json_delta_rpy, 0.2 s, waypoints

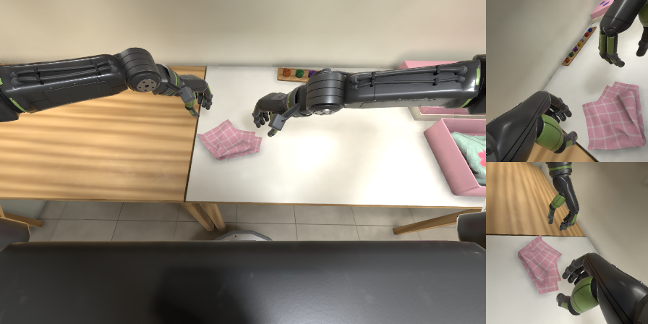R 440 -65 115, -1 5 -100, 77 64 3, 28, tips 15 25 124, 21 69 125, 4 69 125, -13 69 122, -27 71 109. L 509 127 116, 0 -3 -100, -82 58 -2, 28, tips 15 -25 124, 21 -69 125, 4 -68 125, -13 -69 122, -28 -71 109. Base. Head 0 62. Camera 88 0 568, 47 0 -88, 0 -100 0

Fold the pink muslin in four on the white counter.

{"right": {"position": {"x": -1.0, "y": -3.2, "z": -1.0}, "rotation": {"roll": 0.0, "pitch": 0.1, "yaw": -1.2}, "thumb": {"thumb_x": 0.1, "thumb_y": -0.6, "thumb_z": 0.6}, "index": {"index_x": 0.0, "index_y": -0.3, "index_z": 0.7}, "middle": {"middle_x": 0.0, "middle_y": 0.2, "middle_z": 0.1}, "ring": {"ring_x": -0.3, "ring_y": -0.5, "ring_z": 0.0}, "little": {"little_x": -0.5, "little_y": -0.7, "little_z": 0.2}}, "left": {"position": {"x": 0.0, "y": -3.7, "z": -1.1}, "rotation": {"roll": 0.0, "pitch": 0.1, "yaw": -2.0}, "thumb": {"thumb_x": 0.0, "thumb_y": -0.1, "thumb_z": 0.0}, "index": {"index_x": 0.0, "index_y": -0.1, "index_z": 0.0}, "middle": {"middle_x": -0.5, "middle_y": 0.4, "middle_z": 0.0}, "ring": {"ring_x": 0.0, "ring_y": -0.1, "ring_z": 0.0}, "little": {"little_x": 0.1, "little_y": -0.1, "little_z": 0.0}}, "base": {"forward": 0.0, "left": 0.1, "turn_left": 0.0}}
